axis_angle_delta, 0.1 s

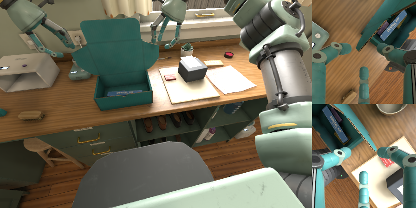R 611 -142 235, 7 40 -92, 36 -86 -35, 51, tips 0 -33 147, 30 17 147, -29 16 146. L 627 235 235, 7 -41 -91, -36 -86 36, 50, tips 0 33 147, 28 -16 147, -28 -16 147. Base. Camera 103 -16 446, 63 -13 -77, -20 -98 0

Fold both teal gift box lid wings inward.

right position: 1.4 -0.8 -0.1; rotation: 0.81 -0.21 -0.55 1.6; gripper: 5.1; thumb: 0.0 0.1 -0.1; index: 0.0 0.0 0.0; middle: 0.0 0.0 0.0
left position: 0.0 0.0 0.0; gripper: 5.0; index: 0.0 -0.1 0.0; middle: 0.0 -0.1 0.0
base: 0.0 0.0 0.0
